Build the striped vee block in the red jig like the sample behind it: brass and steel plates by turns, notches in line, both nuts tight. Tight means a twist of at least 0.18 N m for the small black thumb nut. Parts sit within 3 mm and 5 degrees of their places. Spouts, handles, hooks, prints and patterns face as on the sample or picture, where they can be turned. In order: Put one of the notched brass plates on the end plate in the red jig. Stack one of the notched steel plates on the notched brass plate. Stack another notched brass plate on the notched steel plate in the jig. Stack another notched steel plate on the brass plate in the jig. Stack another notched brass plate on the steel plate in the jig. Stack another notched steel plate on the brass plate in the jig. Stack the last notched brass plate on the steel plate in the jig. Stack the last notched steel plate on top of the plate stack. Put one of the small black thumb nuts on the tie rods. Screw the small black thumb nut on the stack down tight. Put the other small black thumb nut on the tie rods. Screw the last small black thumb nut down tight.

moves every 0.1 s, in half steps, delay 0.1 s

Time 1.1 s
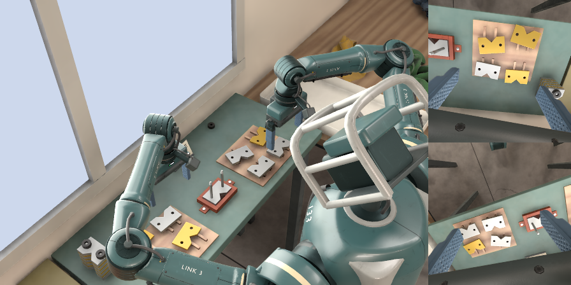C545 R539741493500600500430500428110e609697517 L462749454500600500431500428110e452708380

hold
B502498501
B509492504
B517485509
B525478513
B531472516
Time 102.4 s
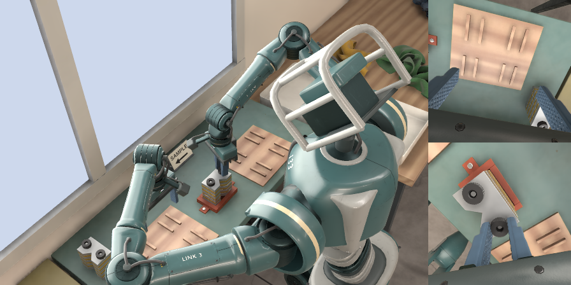C545 R495784502500600500459500591023e548698545 L454767448500600500439500421110e451719374

R503500500500612500500
R503500500499612499500
R503500500499612499500e495474480
R501500499499612499500
R501500499500612500500
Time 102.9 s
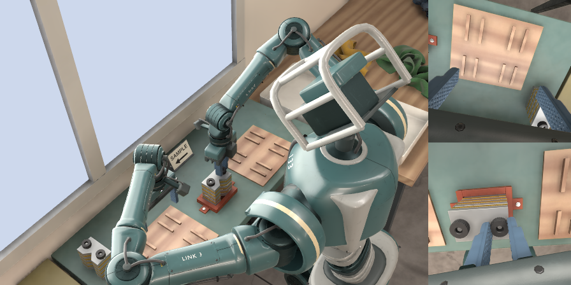C545 R495785502500600500557500582023e547691541 L454767448500600500439500421110e451719374

R501500499500612500500
R501500499500612500500
R501500499500612500500
R501500499499612499500
R500500497499612499500
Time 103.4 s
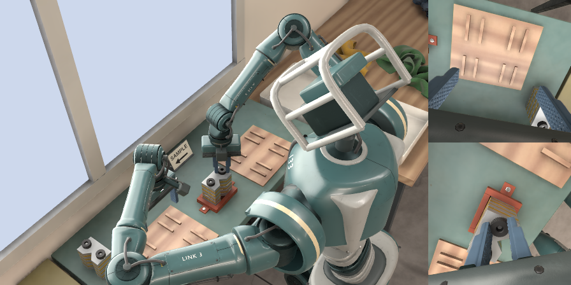C545 R496785502500600500600500493023e546684535 L454767448500600500439500421110e451719374

R500500497500604500500
R499500499500566500500
R499500499500524500500
hold
hold
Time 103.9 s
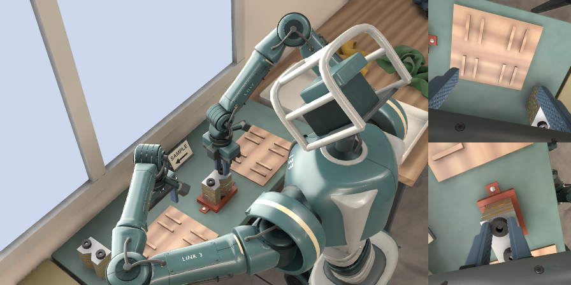C545 R496785502500600500571500430023e545679529 L454767448500600500439500421110e451719374

R499500499500454500510
R499500499500406500500
R500500500500386500500
R500500500500386500500
R500500500500388500500
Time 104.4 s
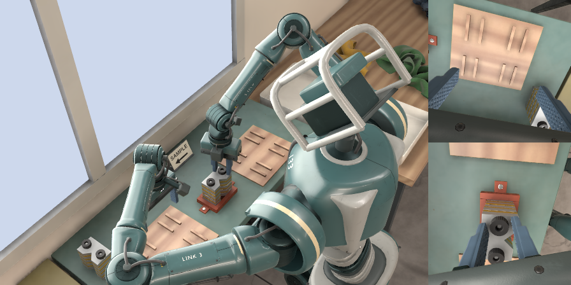C545 R496785502500600500597500476033e546684534 L454767448500600500439500421110e451719374

R500500500500388500500
R500500500500386500500
R500500500500386500500e503520516
R500500500500388500500
R500500500500388500500
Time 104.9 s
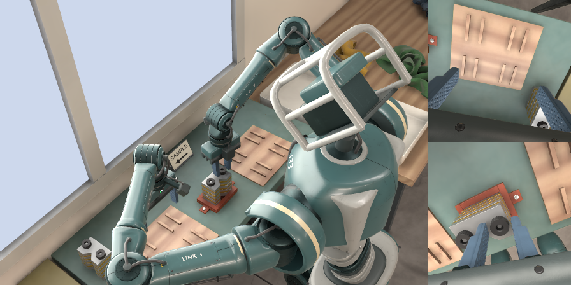C545 R496785502500600500569500572033e547691540 L454767448500600500439500421110e451719374

R500500500500386500500
R501500501500386500500
R500500500500388500500
R500500500500388500500e502516509
R500502500500386500500
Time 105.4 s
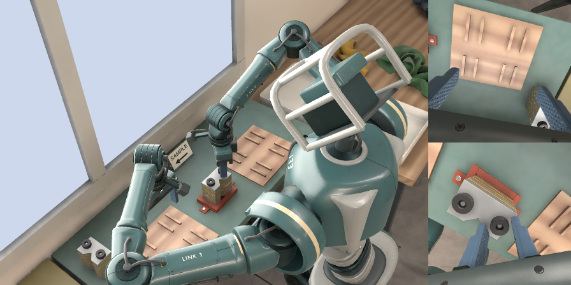C545 R496784502501600500473500596033e548697545 L454767448500600500439500421110e451719374

R500500500500386500500
R500500500500386500500e502514509
R500500500500388500500
R500500500500388500500
R500500500500386500500
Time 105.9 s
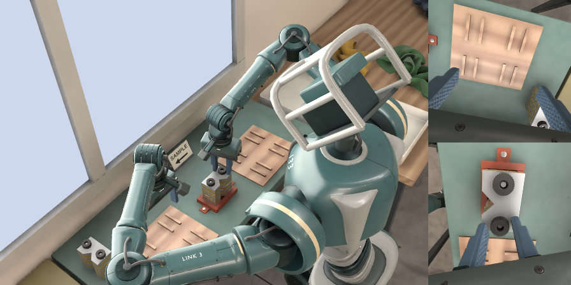C545 R496784502500600500403500525033e549702547 L454767448500600500439500421110e451718374

R500500500500386500500e503512506
R500500500500386500500
R500500500500388500500
R500500500500388500500e500510503
R500500500500386500500
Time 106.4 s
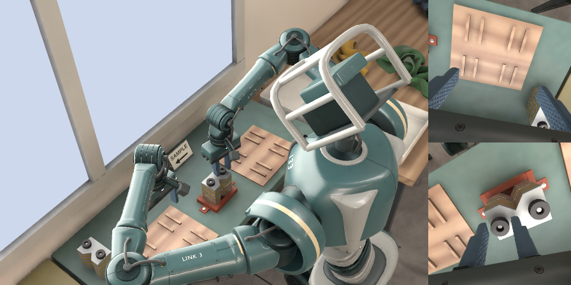C545 R496784502500600500437500422033e549706549 L454767448500600500439500421110e451719374

R500502500500386500500
R500502500500388500500
R500500500500396500485e501504501
R500500500501440499500
R500498500501496499500
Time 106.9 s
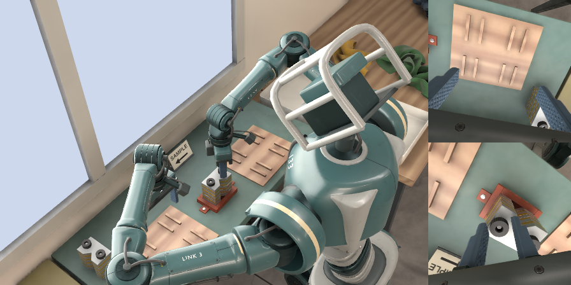C545 R496785502500600499523499403030e550709550 L454767448500600500439500421110e451719374

R500500500500552500500
R500500500500592500500
R500500500500610500493
R500500500500612500504e499486496
R500500500500612500500
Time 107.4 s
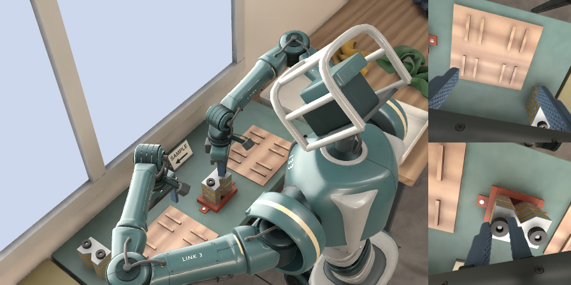C545 R496785502501600500475500403023e549708549 L454767448500600500439500421110e451719374

R500500500500612500500
R500500500500612500500
R500500500500612500500e496486493
R500500500500612500500
R501500501500612500500
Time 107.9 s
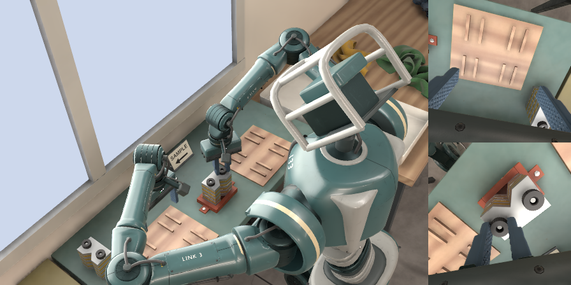C545 R496785502501600500404500471023e549704548 L454767448500600500439500421110e451719374

R501500501500612500500e498482491
R501500501501612499500
R501500501501612499500
R501500501500612500500
R501500501500612500500
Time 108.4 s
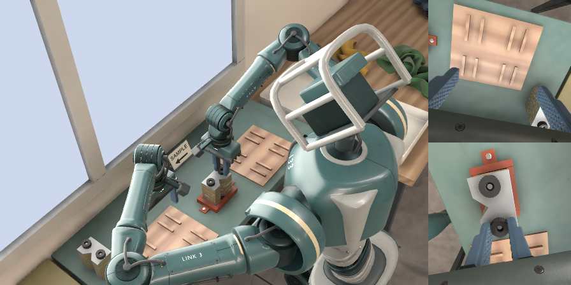C545 R495785502500600500426500568023e548700546 L454767448500600500439500421110e451719374

R503500500500612500500e496478487
R503500500500612500500
R503500500499612499500
R503500500499612499500e495476483
R501500499499612499500
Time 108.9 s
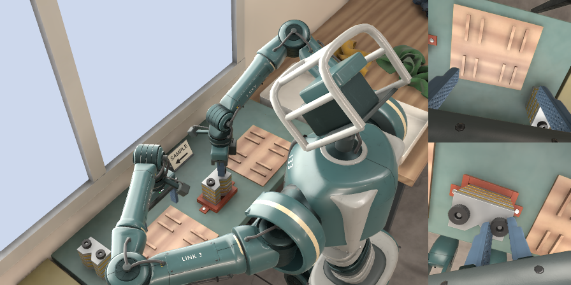C545 R495785502500600500520500598023e548695544 L454767448500600500439500421110e451719374

R501500499501612499500
R501500499500612500500
R501500499500612500500
R501500499499612499500
R501500499499612499500
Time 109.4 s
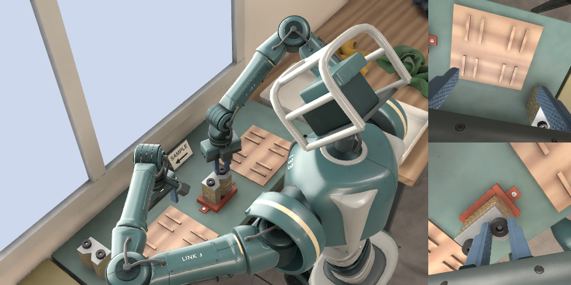C545 R495785502500600500594500533023e547688538 L454767448500600500439500421110e451719374

R501500499500612500500
R500500497500612500500e492468464
R500500497500604500500
R499500499500566500500
hold
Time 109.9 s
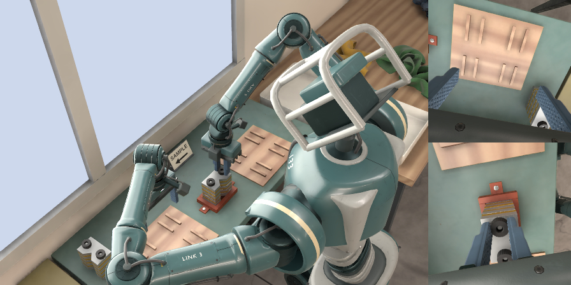C545 R496785502500600500578500437023e545681531 L454767448500600500439500421110e451719374

hold
R499500499500500500500
hold
hold
R499500499500500500510
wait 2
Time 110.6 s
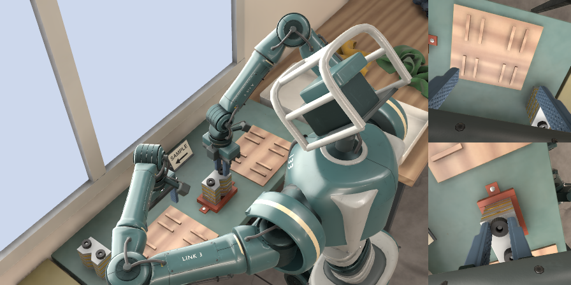C545 R496785502500600500570500429028e545680529 L454767448500600500439500421110e451719374

hold
R501500501500492500500
R500500500500452500500
R500500500500412500500
R500500500500392500500
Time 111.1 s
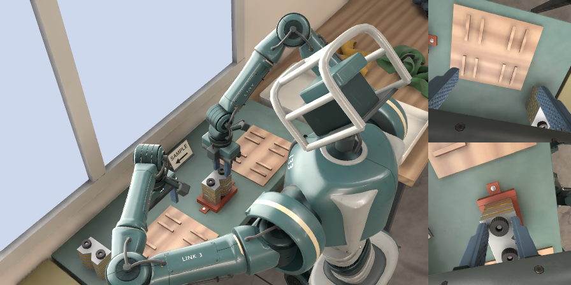C545 R496785502500600500580500440033e545681531 L454767448500600500439500421110e451719374

R501500501500388500500
R500500500500388500500
R500500500500388500500
R500500500500388500500
R500500500500388500500
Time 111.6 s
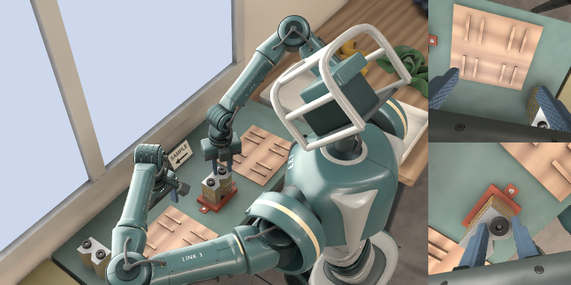C545 R496785502500600500593500536033e547689539 L454767448500600500439500421110e451719374

R500500500500388500500e503520516
R500500500500388500500
R500500500500388500500
R500500500500388500500
R500500500500388500500
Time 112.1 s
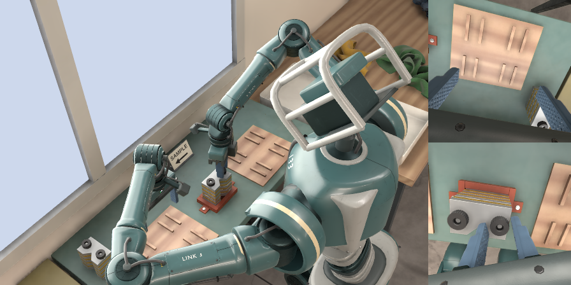C545 R496785502501600500517500599033e548696544 L454767448500600500439500421110e451718374

R500500500500388500500e501516507
R500500500500388500500
R500500500500388500500
R500500500500388500500
R500500500500388500500e503510506
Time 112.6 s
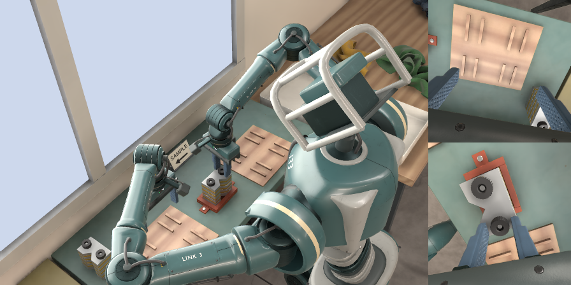C545 R496785502501600500424500565033e548701546 L454767448500600500439500421110e451719374

R500500500500388500500
R500500500500388500500
R500500500500388500500
R500500500500388500500e501512504
R500500500500388500500
